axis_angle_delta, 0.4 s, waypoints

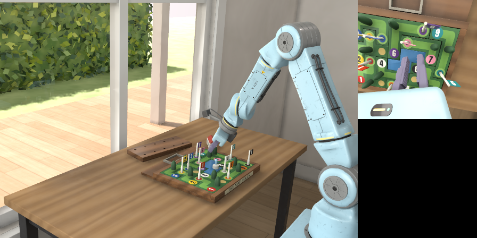R 546 -111 868, 48 13 -87, 34 -94 5, 17. Base. Camera -131 1047 1407, 56 -77 -31, -80 -60 5

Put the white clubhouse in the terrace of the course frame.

position: 3.0 -4.1 0.0; rotation: -0.13 0.23 0.97 25.6; gripper: 4.2
base: 0.0 0.0 0.0
